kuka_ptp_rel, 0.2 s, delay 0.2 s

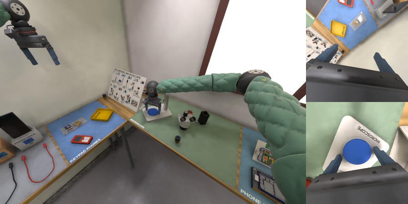R joints 93 27 -104 102 -91 76 -80, 743 10 39, 0 0 -100, 42 91 0, 97. L joints 141 69 -125 95 108 -101 23, 703 580 415, 0 0 -100, 0 100 0, 110. Torso joints 646. Base. Head 0 37. Camera 150 6 579, 79 0 -61, 1 -100 0

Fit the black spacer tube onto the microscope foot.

R: PTP_REL {A1 1.89, A2 0.60, A3 0.80, A4 1.53, A5 0.09, A6 1.44, A7 3.71}
